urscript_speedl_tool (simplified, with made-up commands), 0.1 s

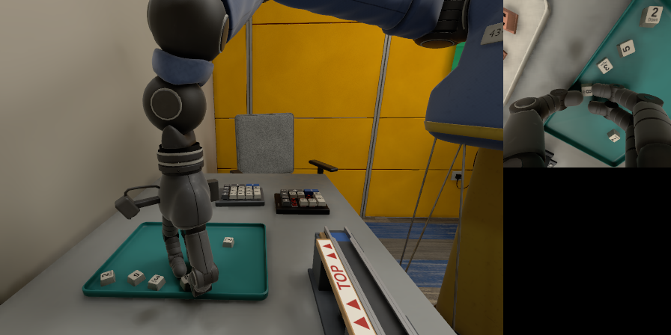R -94 272 306, 1 100 -3, -51 3 86, 9, tips 0 -17 158, 15 16 161, -15 12 158. Base. Camera 286, 0 29 96, 100 1 0

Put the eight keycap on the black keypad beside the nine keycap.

speedl(in_tool([-0.007, 0.005, -0.060, 0.00, 0.00, 0.00]), a=5)
rq_move(255)
set_thumb([0.000, 0.000, 0.000])
set_index([0.000, 0.000, 0.000])
set_middle([0.000, 0.000, 0.000])
set_base([0.000, 0.000, 0.00])
